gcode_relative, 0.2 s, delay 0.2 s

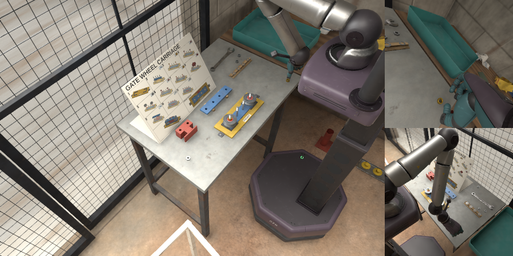R 295 -165 859, 0 1 -100, 38 -93 -1, 16, tips 17 26 106, 17 69 108, 6 44 74, -10 40 66, -21 40 60. Base. Camera -75 898 1883, 42 -42 -81, -76 -65 -6

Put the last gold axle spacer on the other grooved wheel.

G91 G1 X0.0 Y0.0 Z0.0 A0.0 B0.0 C0.0 S16.2
